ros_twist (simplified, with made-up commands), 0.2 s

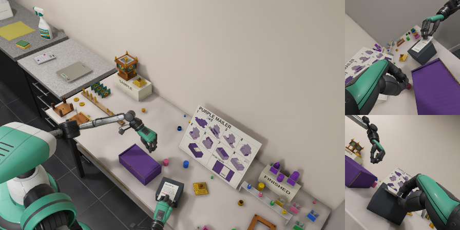R 525 -301 931, 69 44 -57, 48 31 82, 0, tips 14 41 123, 24 55 125, 6 55 125, -10 40 62, -21 40 56. L 625 -32 983, 6 -23 -97, -31 92 -24, 0, tips 15 -42 124, 24 -50 125, 6 -50 125, -10 -41 60, -22 -40 55. Base. Camera 48 -853 2267, 46 53 -71, 79 -62 5

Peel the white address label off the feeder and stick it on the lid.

right_twist: {linear: {x: 0.005, y: 0.003, z: 0.047}, angular: {x: 0.00, y: 0.00, z: 0.00}}
right_gripper: {position: 0.000}
right_thumb: {thumb_x: 0.000, thumb_y: 0.000, thumb_z: 0.000}
right_index: {index_x: 0.000, index_y: 0.000, index_z: 0.000}
right_middle: {middle_x: 0.000, middle_y: 0.000, middle_z: 0.000}
right_ring: {ring_x: 0.000, ring_y: 0.000, ring_z: -0.009}
right_little: {little_x: 0.000, little_y: 0.000, little_z: 0.000}
left_twist: {linear: {x: 0.000, y: 0.000, z: 0.000}, angular: {x: 0.00, y: 0.00, z: 0.00}}
left_gripper: {position: 0.000}
left_thumb: {thumb_x: 0.000, thumb_y: 0.000, thumb_z: 0.000}
left_index: {index_x: 0.000, index_y: 0.000, index_z: 0.000}
left_middle: {middle_x: 0.000, middle_y: 0.000, middle_z: 0.000}
left_ring: {ring_x: 0.000, ring_y: 0.000, ring_z: 0.000}
left_little: {little_x: 0.000, little_y: 0.000, little_z: 0.000}
cmd_vel: {linear: {x: 0.000, y: 0.000}, angular: {z: 0.00}}
